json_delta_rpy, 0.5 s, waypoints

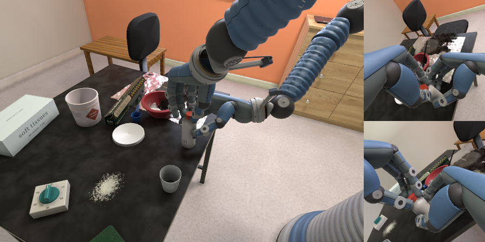R 818 139 80, 44 82 -36, 88 -47 0, 42, tips 29 40 198, 37 109 200, 8 108 199, -22 100 193. L 821 144 143, 1 1 -100, -79 61 0, 14, tips 27 -54 197, 38 -92 200, 7 -94 198, -22 -90 194. Camera 626 638 551, 32 -70 -64, -89 -46 5

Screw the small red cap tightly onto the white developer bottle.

{"right": {"position": {"x": 0.6, "y": 1.2, "z": 0.2}, "rotation": {"roll": 0.0, "pitch": -0.4, "yaw": 0.3}, "grip": 0.18, "thumb": {"thumb_x": -0.2, "thumb_y": 28.2, "thumb_z": -7.1}, "index": {"index_x": -0.4, "index_y": -20.2, "index_z": -5.6}, "middle": {"middle_x": 0.2, "middle_y": -6.3, "middle_z": -1.4}, "ring": {"ring_x": 0.0, "ring_y": -0.5, "ring_z": 0.0}}, "left": {"position": {"x": -2.6, "y": 1.1, "z": -1.9}, "rotation": {"roll": -0.8, "pitch": 0.5, "yaw": -24.4}, "grip": 0.00, "thumb": {"thumb_x": 1.3, "thumb_y": -27.9, "thumb_z": -10.0}, "index": {"index_x": -1.8, "index_y": 16.9, "index_z": -6.3}, "middle": {"middle_x": 0.9, "middle_y": 5.6, "middle_z": -1.2}}}
